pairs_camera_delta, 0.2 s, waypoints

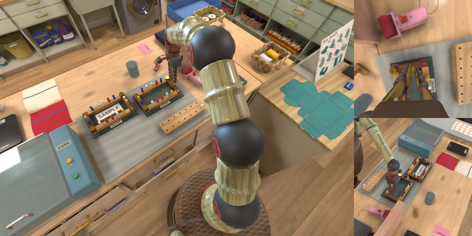R -19 -234 989, 0 50 86, 46 77 -45, 11. Camera 841, 0 -51 -86

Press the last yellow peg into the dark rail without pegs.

position x=+0 y=+1 z=+1 rotation rx=-0.1 ry=+0.0 rz=+0.0 grip=-10
